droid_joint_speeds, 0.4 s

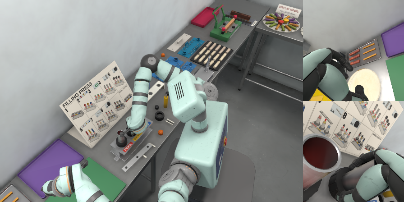R joints 126 30 -100 117 -130 117 -61, 414 -34 118, 2 -2 -100, 65 -76 3, 47, tips 14 9 105, 21 69 105, 6 70 106. L joints 52 122 -20 108 127 -84 62, 452 440 334, 0 0 -100, -97 -26 0, 21, tips 14 -16 90, 14 -62 92, 5 -37 63. Torso joints 179. Base. Camera 34 626 1181, 25 -62 -75, -93 -37 0

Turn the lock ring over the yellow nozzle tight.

[-0.27, -0.16, 0.17, -0.79, 0.46, 0.68, 0.75, 0.60, 0.000, 0.000, 0.000, 0.000, 0.000, 0.000, 0.000, 0.000, 0.000, 0.02, 0.02, -0.02, 0.00, 0.01, 0.01, -0.01, 0.74, 0.000, 0.000, 0.000, 0.000, 0.000, 0.000, 0.000, 0.000, 0.000, -0.002, 0.000, 0.000, 0.000]
